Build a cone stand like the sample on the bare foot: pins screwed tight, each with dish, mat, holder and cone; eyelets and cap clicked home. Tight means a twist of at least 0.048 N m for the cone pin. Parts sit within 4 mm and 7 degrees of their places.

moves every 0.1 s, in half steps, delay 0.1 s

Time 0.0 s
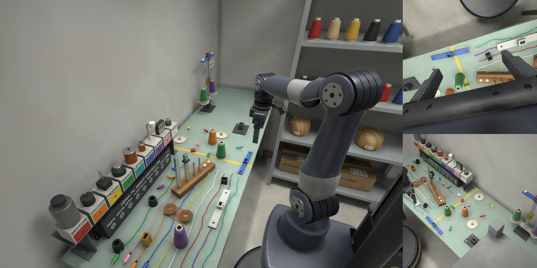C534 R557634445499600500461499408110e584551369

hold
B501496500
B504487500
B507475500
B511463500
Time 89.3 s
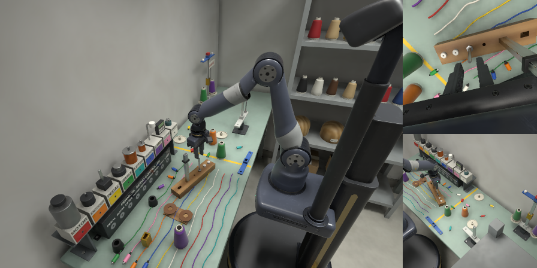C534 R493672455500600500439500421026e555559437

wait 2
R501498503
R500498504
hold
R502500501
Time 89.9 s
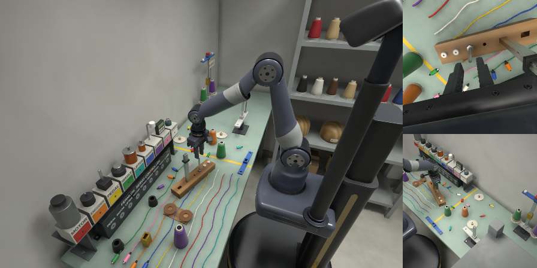C534 R493672455500600500439500421026e555559437

hold
hold
R502522501
R502542501
R502544501
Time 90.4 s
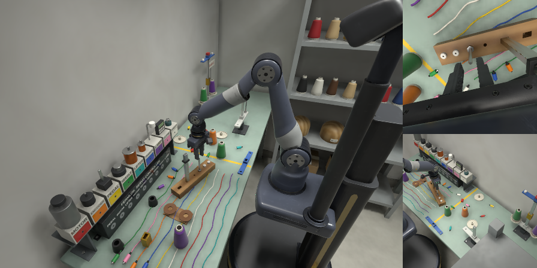C534 R493676455500600500439500421026e553561438

R503534499
R503518499
hold
hold
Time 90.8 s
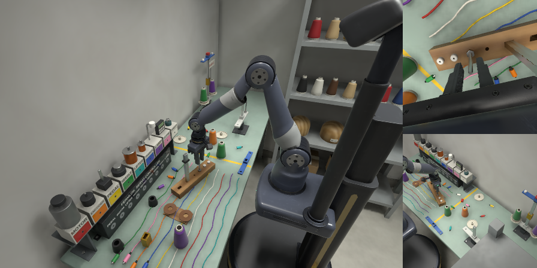C534 R493681455500600500439500421026e550562439

R502498501500500500474
hold
hold
R500500500
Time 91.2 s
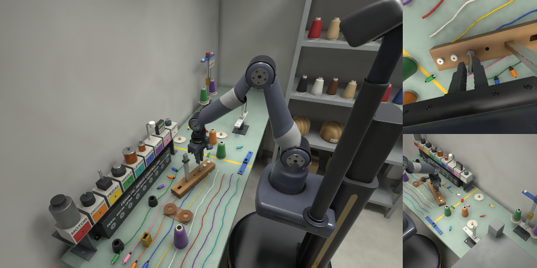C534 R493681455500600500439500421008e550562439

hold
hold
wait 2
R501480503
R503462510499498502500
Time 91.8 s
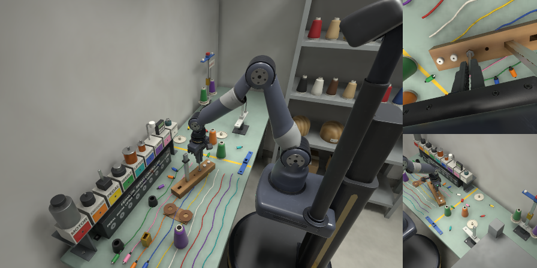C534 R493681455500600500439500421007e550562439

R509456542499490502500
R515462575500478500500
R520466593501460498500
R527470602500444500500
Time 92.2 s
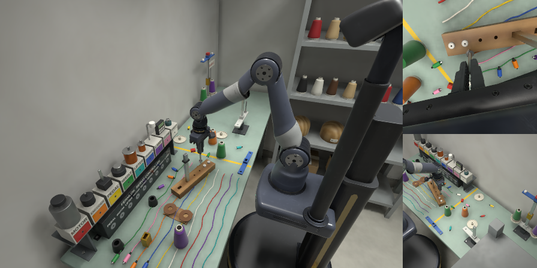C534 R495672467499600499449499414007e555560441

R534474602502436501500
R541476601502432501500
R546478599503428499500
R550480600503428499500
